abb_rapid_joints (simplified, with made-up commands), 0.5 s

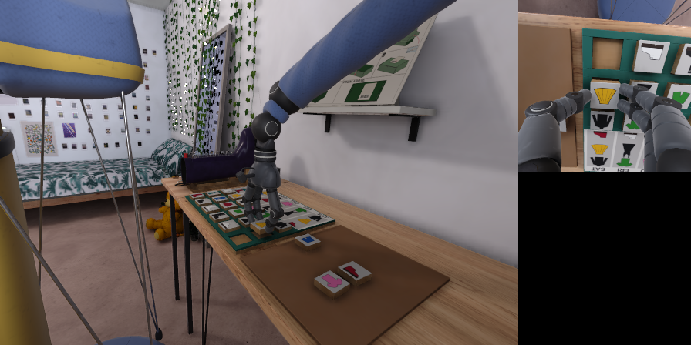R joints 72 53 -118 128 -61 -34 79, 421 -272 791, 0 0 -100, 17 99 0, 44, tips 0 -34 176, 15 33 178, -15 33 178. Torso joints 851. Camera -17 -719 1083, 66 71 -23, 74 -68 4
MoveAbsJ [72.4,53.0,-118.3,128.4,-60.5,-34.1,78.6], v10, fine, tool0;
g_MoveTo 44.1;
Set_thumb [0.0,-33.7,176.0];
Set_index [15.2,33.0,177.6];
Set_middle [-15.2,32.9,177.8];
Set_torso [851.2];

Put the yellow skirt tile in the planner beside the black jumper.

MoveAbsJ [71.4,52.9,-118.4,127.5,-59.6,-34.8,78.0], v30, fine, tool0;
g_MoveTo 29.2;
Set_thumb [0.0,-13.9,170.4];
Set_index [15.2,16.3,173.6];
Set_middle [-15.2,16.2,173.7];
